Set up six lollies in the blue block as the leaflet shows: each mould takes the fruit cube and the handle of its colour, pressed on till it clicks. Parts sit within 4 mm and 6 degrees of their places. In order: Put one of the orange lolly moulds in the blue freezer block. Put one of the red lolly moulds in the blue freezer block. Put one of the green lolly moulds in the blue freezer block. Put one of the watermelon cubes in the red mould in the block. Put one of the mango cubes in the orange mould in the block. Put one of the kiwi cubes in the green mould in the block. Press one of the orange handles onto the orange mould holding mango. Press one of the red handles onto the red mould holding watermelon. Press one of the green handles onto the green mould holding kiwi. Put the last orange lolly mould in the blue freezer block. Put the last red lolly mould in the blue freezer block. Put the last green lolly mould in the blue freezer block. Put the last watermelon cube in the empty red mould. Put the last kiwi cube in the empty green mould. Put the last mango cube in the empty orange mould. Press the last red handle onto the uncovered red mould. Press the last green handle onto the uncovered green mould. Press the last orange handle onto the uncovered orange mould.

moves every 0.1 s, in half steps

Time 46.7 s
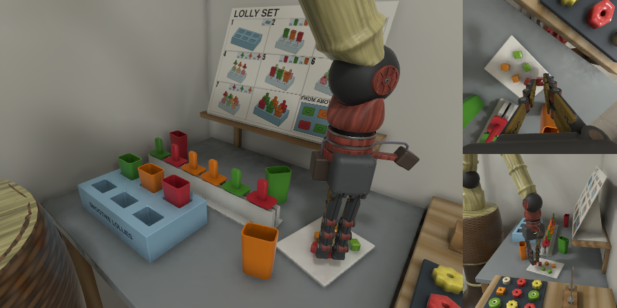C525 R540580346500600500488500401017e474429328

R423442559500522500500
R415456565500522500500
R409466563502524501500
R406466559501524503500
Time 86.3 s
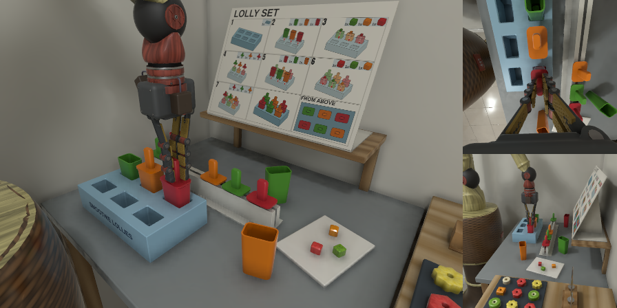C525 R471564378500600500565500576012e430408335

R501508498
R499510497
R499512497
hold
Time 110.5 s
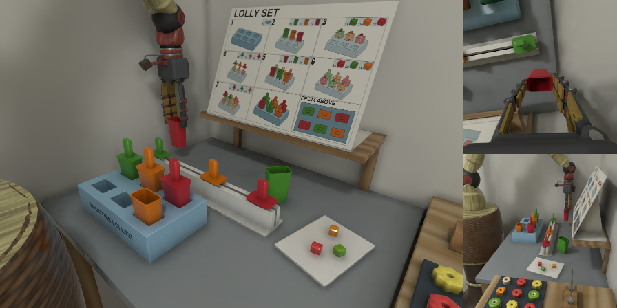C525 R458559458500600500433500574056e429426377

R489388472
R483396458500496500500
R476404444
R467422426497496501500
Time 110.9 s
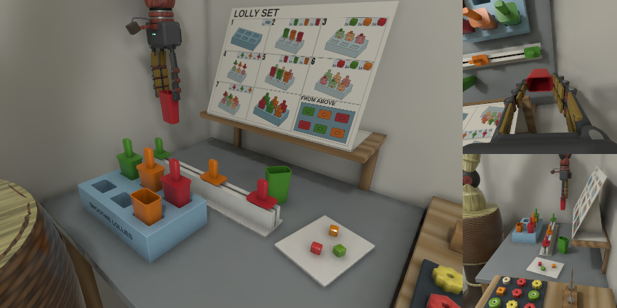C525 R455538450501600501431500572056e423413364

R461440413497496501500
R457464403497496501500
R453482396499496502500
R451494395499496502500
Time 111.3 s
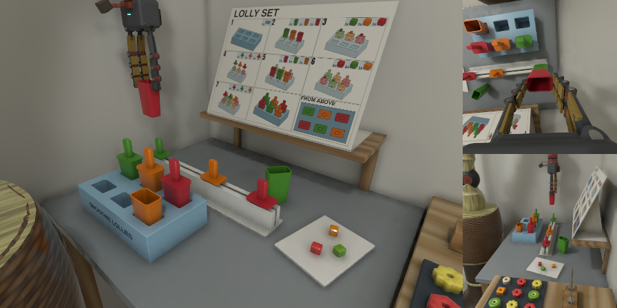C525 R446529431500600501429500570056e416404345

R451498395497496501500
R453498396498496499500
R453500396497496501500
R453506396497496501500
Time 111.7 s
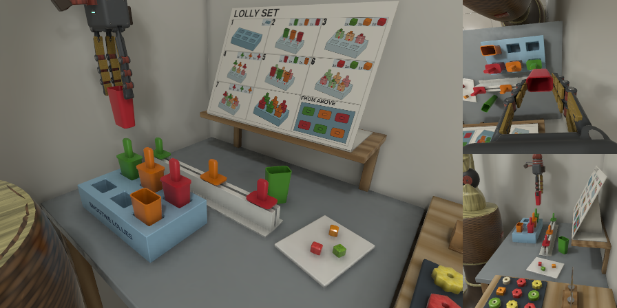C525 R436529409501600501427500568056e410399327

R455518401497496501500
R463544420
R476570444499496502500
R489590472
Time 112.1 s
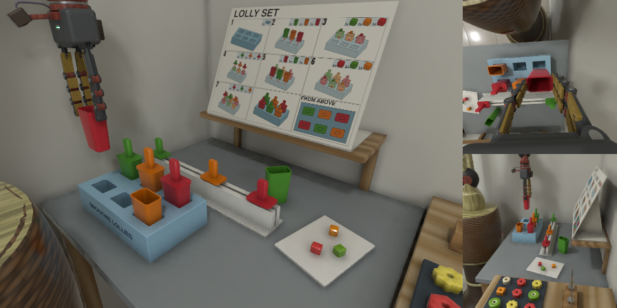C525 R428538393500600501425500566056e407399318

R497592490
R499572497500498500500
R499542496500498500500
R500516494
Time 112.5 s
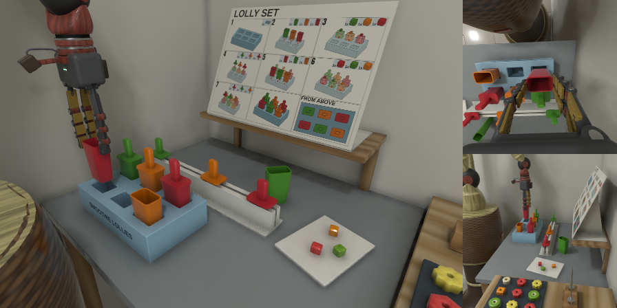C525 R427554392500600500424500565056e410403329

hold
hold
hold
R500506500
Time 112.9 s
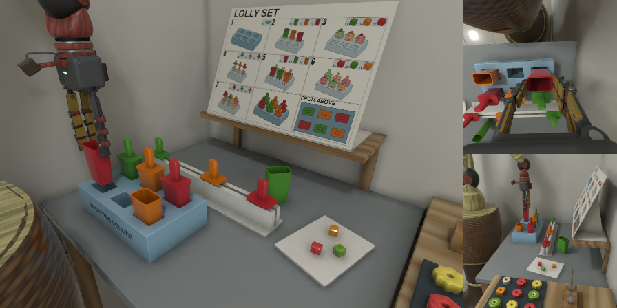C525 R427555392500600500424500565056e410403329

R500518500
R499534497
R501544498
R499548496
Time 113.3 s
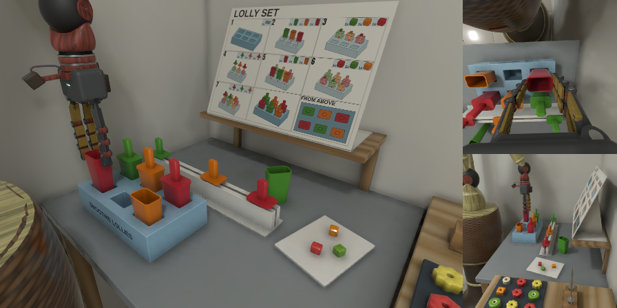C525 R427562392500600500424500565056e411406335

R501542496
R499528496
R501514498501498498511
hold
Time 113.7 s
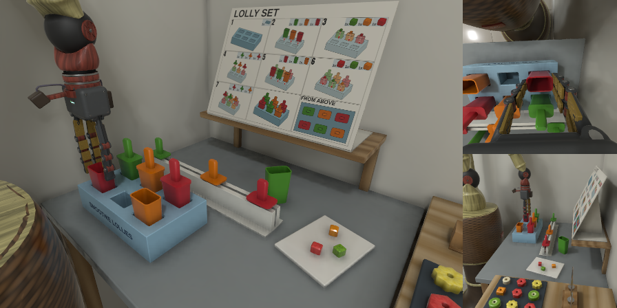C525 R427569392501600499424501565056e413409341

hold
hold
hold
hold
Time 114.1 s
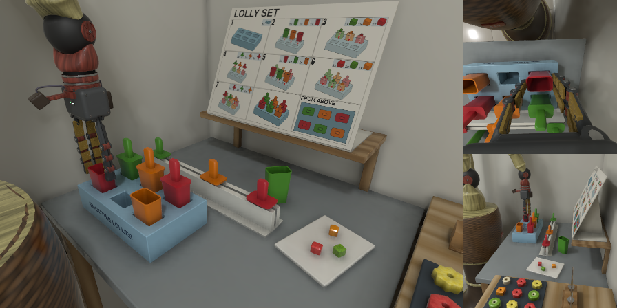C525 R427570392501600499424501564063e413409341

hold
hold
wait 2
R499478497
R503456497502502501480
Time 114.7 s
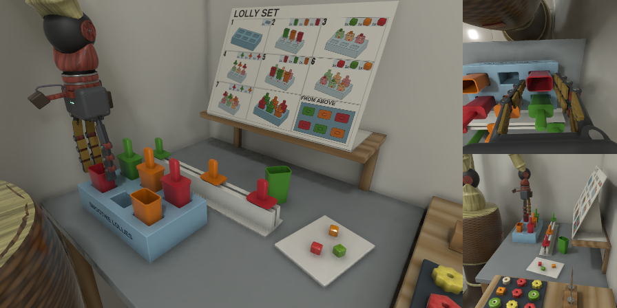C525 R427568392501600499424501564068e412408340

R518428498503506499500
R537416499503510497500
R563426502504514495500
R588448504505518493500
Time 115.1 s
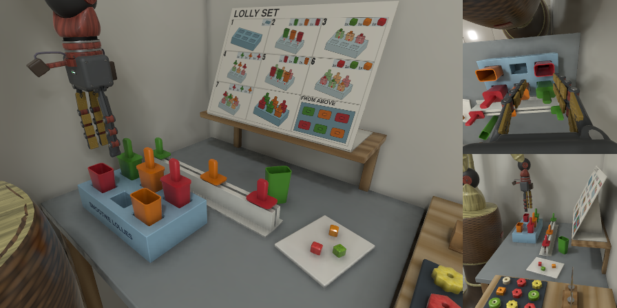C525 R434553392503600503428500569060e411402328

R604468506505518493500
R611482506505518491500
R611492504506520489500
R611496504506520489500
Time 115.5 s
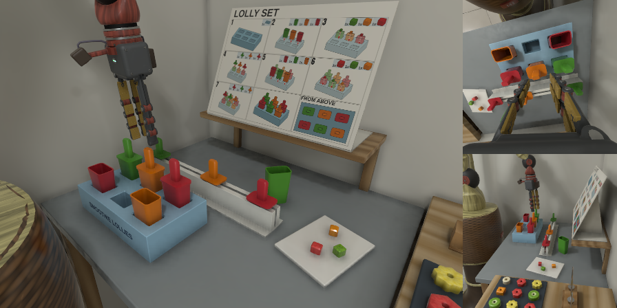C525 R457549394508600506438500579048e416402328

R611498504506520489500
R611498504506520489500
R611498504506520489500
R611498504505520487500
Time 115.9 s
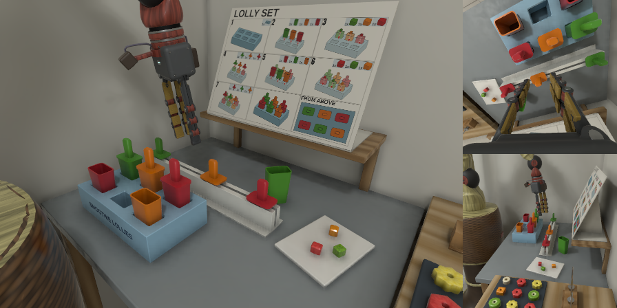C525 R480549396514599509450500587048e424405333

R611498504505522487500
R611498504504522489500
R611500504504520489500
R611502504504518489500
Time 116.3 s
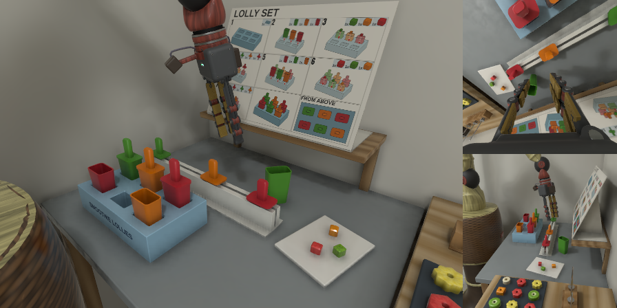C525 R503549397523597509464500593048e433409338

R611508504504518489500
R605520504504518489500
R580544504502518488500
R552562502502514490500
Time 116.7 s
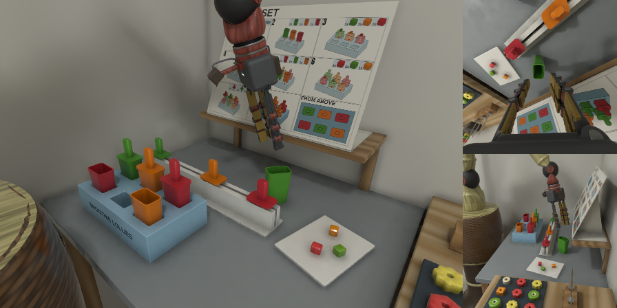C525 R524555398530595507476500597048e445416343

R523558500501510492500
R507540498502506494500
R498520499
hold
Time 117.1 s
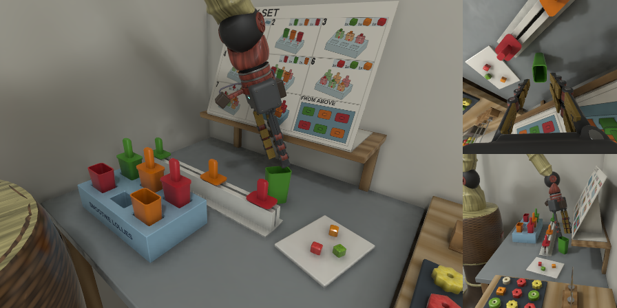C525 R527564399533594506481500598048e449422347

R498498499
hold
hold
hold
R499512497
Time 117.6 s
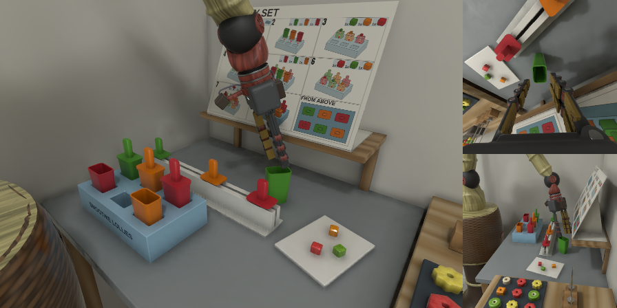C525 R527565399534594507481500598048e449422347

R501526498500502500500
R499540497
R498542499
R498534499
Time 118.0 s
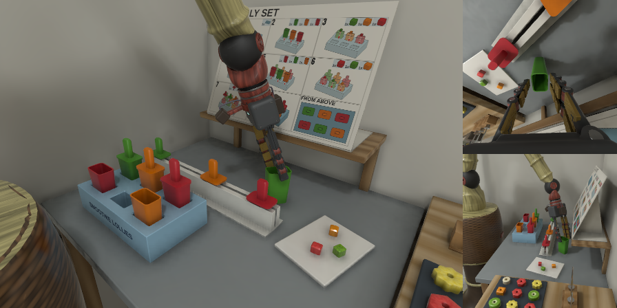C525 R527573399533594506482500598048e452427350

R498516499
R497506497
hold
hold
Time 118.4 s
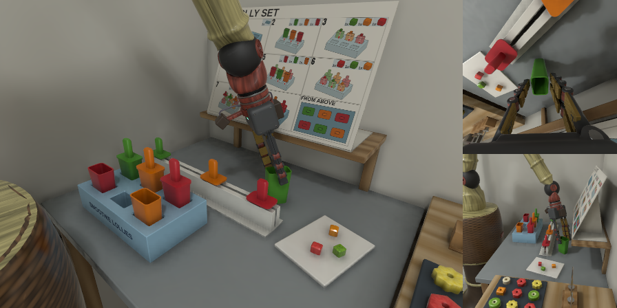C525 R527575398533594506482500598048e453428350

R500496500500500500486
hold
hold
hold
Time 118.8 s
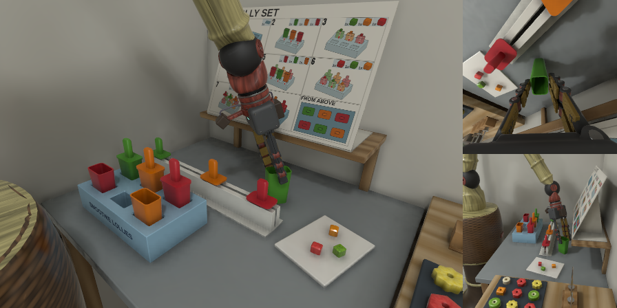C525 R527575399533594506482500598038e453428350

hold
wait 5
R496496499
hold
hold
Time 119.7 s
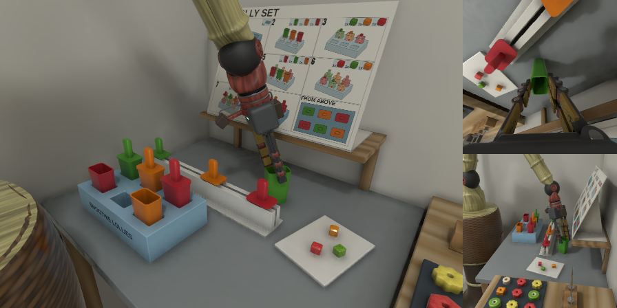C525 R527575399533594506482500598035e453428350

hold
R499474497
R497448497501504498500
R494416498501510498500
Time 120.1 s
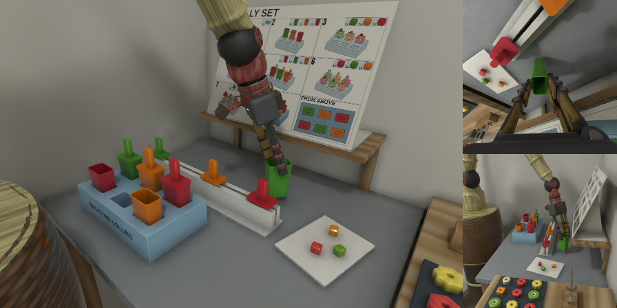C525 R527568398534594506484500599035e451425349

R487396495500516500500
R482384496500518500500
R471388492499520502500
R457396489499520502500
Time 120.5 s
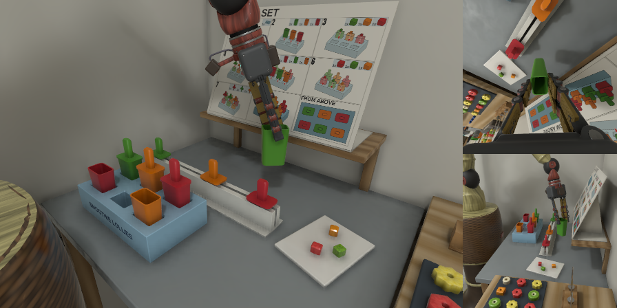C525 R522545397534594502497499600035e440414342

R442404483500522500500
R425420479498522499500
R406440476499524502500
R396466475499524502500
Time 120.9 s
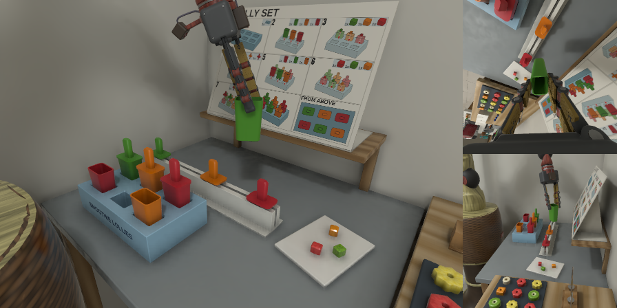C525 R505530393535594496514499599035e426406332

R393484474499524502500
R389496472499524502500
R389498472499524502500
R389498470499524502500
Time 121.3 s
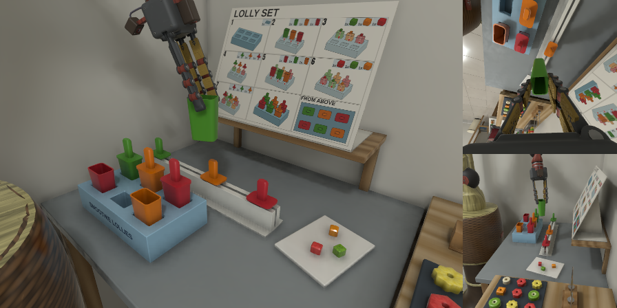C525 R482529388534594490530499595035e414403324

R389498470499524502500
R388500470499524502500
R389504470501524503500
R389510470501524504500
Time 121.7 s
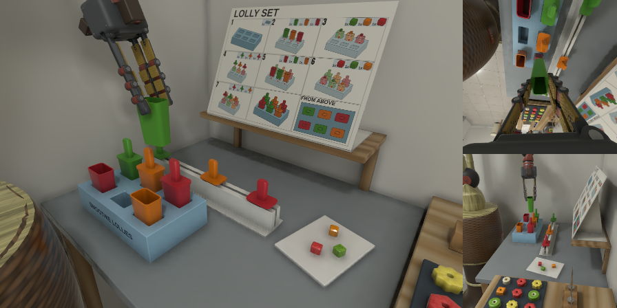C525 R459530383532594485546499589035e407402315

R395518472499522504500
R415544477499520504500
R440572484501520503500
R469594491501520503500
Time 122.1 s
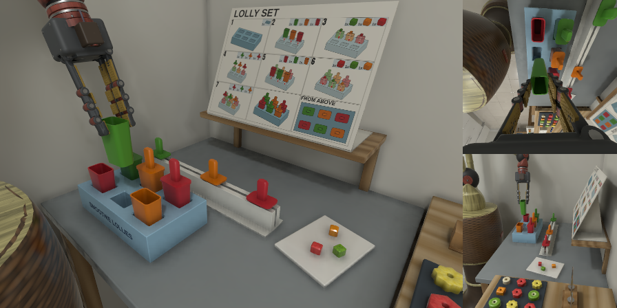C525 R443541379529594480558499581035e406404316

R489596496499518502500
R499574496499512502500
R501546496501508503500
R500520494
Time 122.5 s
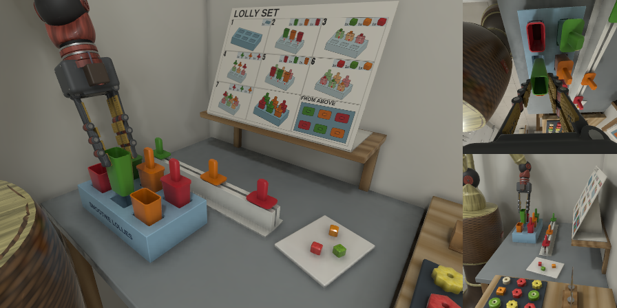C525 R442555379526594477565500576035e409409329

hold
hold
hold
hold
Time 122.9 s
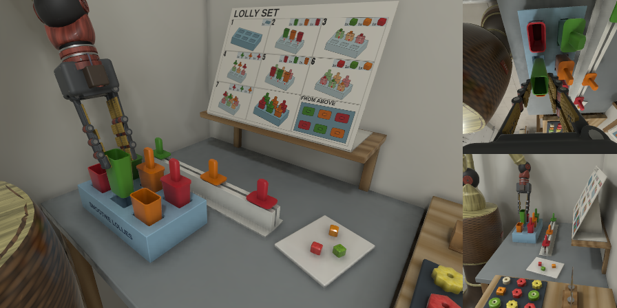C525 R442556379526594477565500576035e409409329

hold
hold
R501498496
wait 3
R499506496
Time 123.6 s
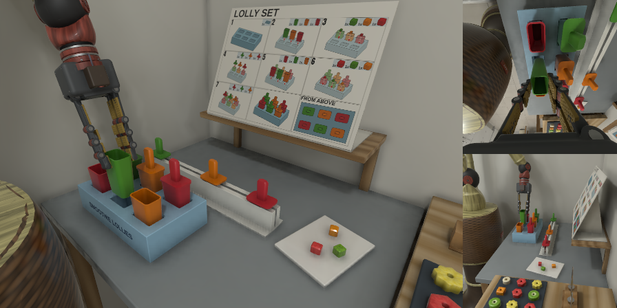C525 R442556379526594478565500576035e409409329

R498518493502498501500
R500534494
R499544496
R501548498
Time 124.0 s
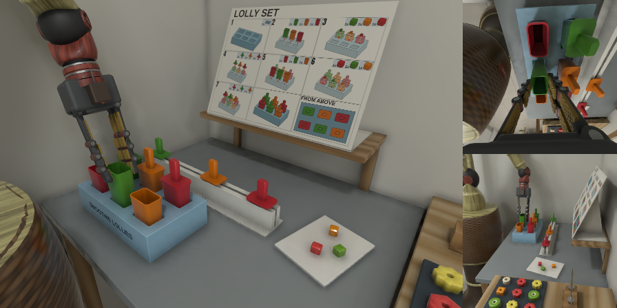C525 R442564378526594478564500576035e410412334

R501542498
R499528497
R499514497502500501511
hold
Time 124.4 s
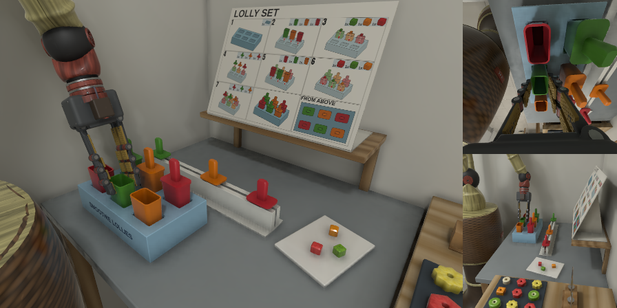C525 R442570378526594478564500576035e411416339

hold
hold
hold
hold
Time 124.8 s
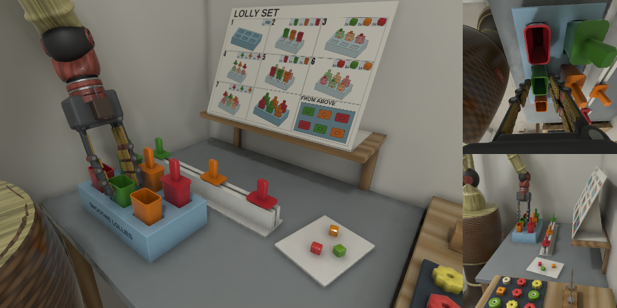C525 R442570378526594478564500576047e411416339

hold
hold
hold
R501498498
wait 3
R501478496
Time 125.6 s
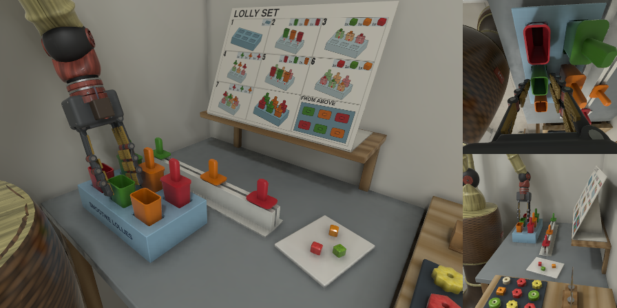C525 R442570378526594478564500576047e411416339

R501454496500500500480
R504422495502500501500e486468439
R511406487503498503500e485464418
R542428466504498506500
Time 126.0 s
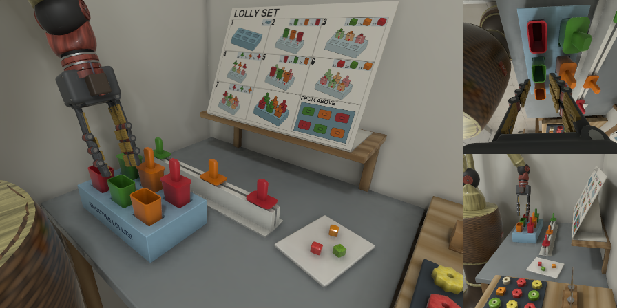C525 R443556377525595480564499577042e409410326

R573466446504498508500
R591498437504498508500
R595512439504498506500
R595520439504496506500
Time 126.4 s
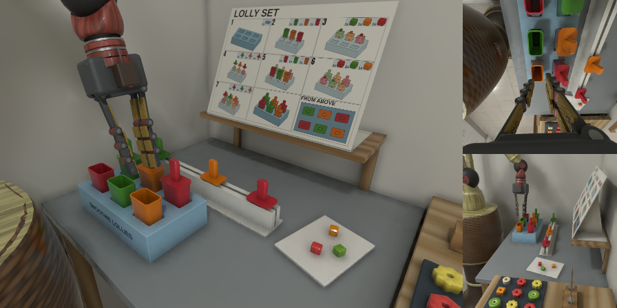C525 R461553366519597485563500578027e411407318

R596522441504496506500
R600522449504496506500
R604522455504496506500
R607524463504496506500
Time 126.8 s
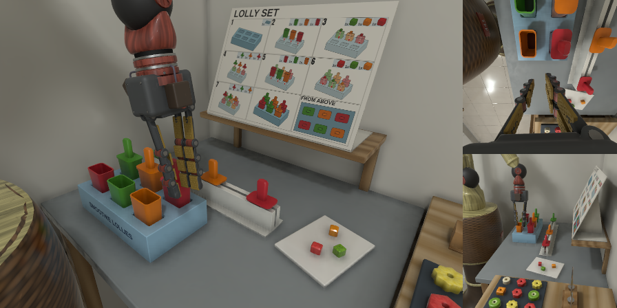C525 R481558356514598489560500580027e421408322

R609524470504498506500
R610524478505498504500
R611522483507496505500
R610522489506496507500
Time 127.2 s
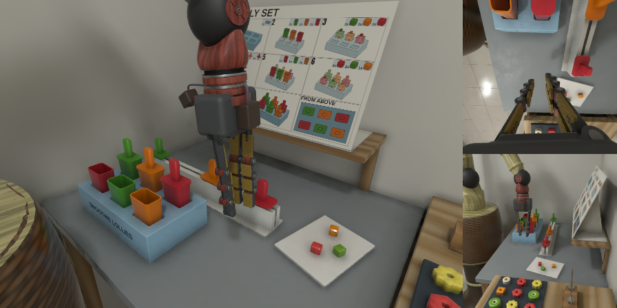C525 R504564351508599494559500581027e440413326

R610522497504496506500
R611522506505496504500
R605526509505498504500
R598534510505498504500
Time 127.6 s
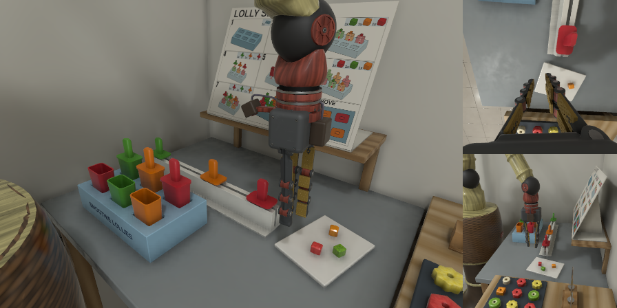C525 R528569352503600498557500582027e459422329

R584544509503498503500
R553542507501498503500
R523534502502498501500
R504516501
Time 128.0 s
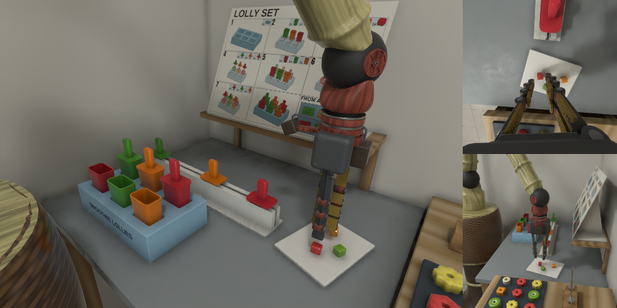C525 R541578354499600500556501583027e472432331

R496504499
hold
hold
hold
